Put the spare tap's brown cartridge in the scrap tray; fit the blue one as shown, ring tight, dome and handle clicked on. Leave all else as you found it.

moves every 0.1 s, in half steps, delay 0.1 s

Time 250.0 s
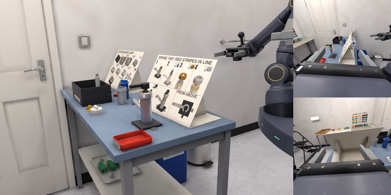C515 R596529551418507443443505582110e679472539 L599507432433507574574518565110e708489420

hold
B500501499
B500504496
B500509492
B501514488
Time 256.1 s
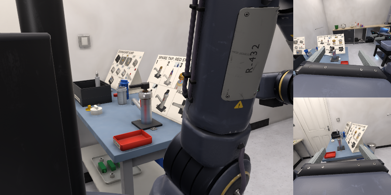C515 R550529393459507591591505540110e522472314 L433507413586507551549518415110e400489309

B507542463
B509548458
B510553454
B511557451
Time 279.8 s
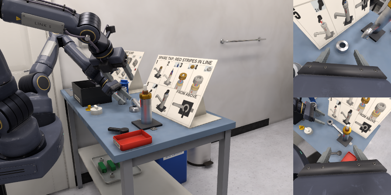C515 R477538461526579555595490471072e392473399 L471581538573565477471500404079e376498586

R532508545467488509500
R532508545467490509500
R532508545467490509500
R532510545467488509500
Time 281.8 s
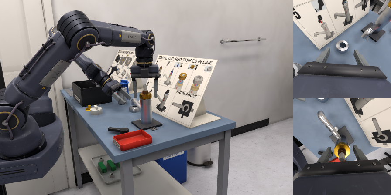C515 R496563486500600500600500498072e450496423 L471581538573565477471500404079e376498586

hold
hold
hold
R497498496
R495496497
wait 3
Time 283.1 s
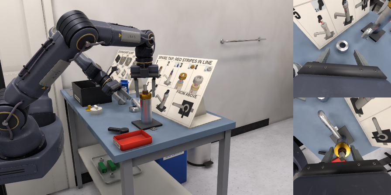C515 R496563486500600500600500499050e450496423 L471581538573565477471500404079e376498586

R498498498500500500490
R498498498500490500490
R498498498500450500490e511514494
R496498499500410500500
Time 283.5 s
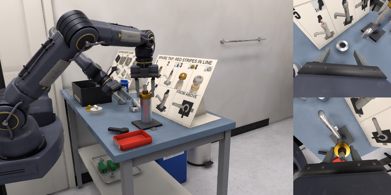C515 R496563486500600500600500506049e451497422 L471581538573565477471500404079e376498586

R496498499500392500500
R498498498500392500500e516520491
R498498498500392500500
R498498498500388500500
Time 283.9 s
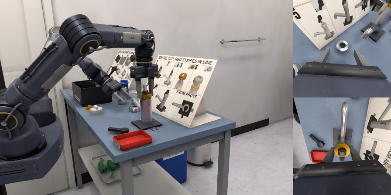C515 R495562486500600500573500568049e453499420 L471581538573565477471500404079e375498586

R498498498500390500500e516524491
R498498498500390500500
R498498498500390502500
R498498498500390502500e517522494
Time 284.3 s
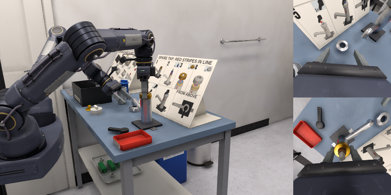C515 R495562486500600500499500600049e456504418 L471581538573565477471500404079e375498586

R498498498500392500500
R498498500502392500500
R498498500502388500500e513526495
R496498501500388502500
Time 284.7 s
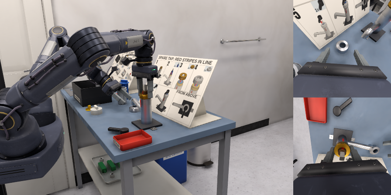C515 R495562486500600500426501567049e458507417 L471581538573565477471500404079e376498587

R496498501500388502500
R496498501500388502500e514524497
R496498501502390502500
R496498501500390502500
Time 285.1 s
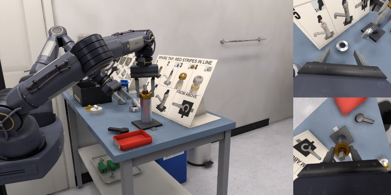C515 R496562486501600500402501480049e461513416 L472581538573565477471500404079e376498586

R496498499500390502500e513524502
R496498499500390502500
R496498499500388502500
R496498499500390500500e503504504
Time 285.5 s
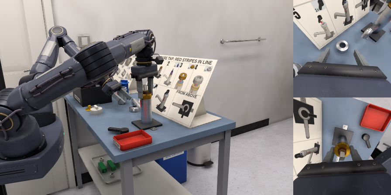C515 R496562486500600500440500420049e463517415 L472581538573565477471500404079e375498586

R496498499500392500500
R496498499500400500500
R496498499500438502500
hold
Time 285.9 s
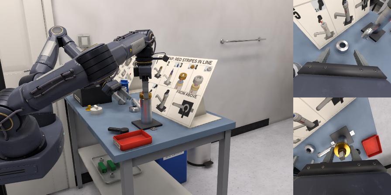C515 R496562486500600500521500402049e464518416 L471581538573565477471500404079e375498586

hold
R496498499500500500510
hold
hold
